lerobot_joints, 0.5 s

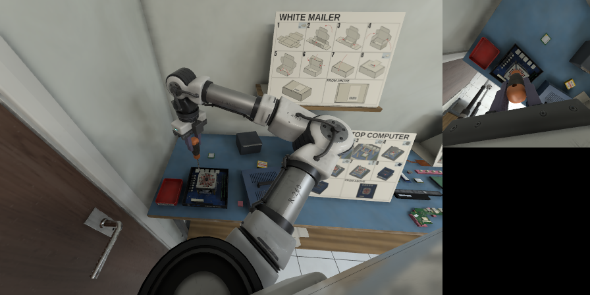R joints 65 103 -74 115 -71 99 17, 655 -39 243, 0 -1 -100, 59 -81 1, 31. Torso joints 678. Base. Head -16 45. Camera 247 -23 622, 68 -20 -71, -28 -96 0
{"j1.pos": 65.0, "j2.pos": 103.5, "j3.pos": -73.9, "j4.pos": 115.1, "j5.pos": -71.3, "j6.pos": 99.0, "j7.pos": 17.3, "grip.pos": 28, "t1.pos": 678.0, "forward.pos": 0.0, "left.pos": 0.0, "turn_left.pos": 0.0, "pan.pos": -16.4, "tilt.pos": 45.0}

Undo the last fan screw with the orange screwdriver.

{"j1.pos": 64.7, "j2.pos": 102.4, "j3.pos": -73.3, "j4.pos": 115.5, "j5.pos": -71.7, "j6.pos": 99.7, "j7.pos": -49.7, "grip.pos": 20, "t1.pos": 677.6, "forward.pos": 0.0, "left.pos": 0.0, "turn_left.pos": 0.0, "pan.pos": -16.4, "tilt.pos": 45.0}
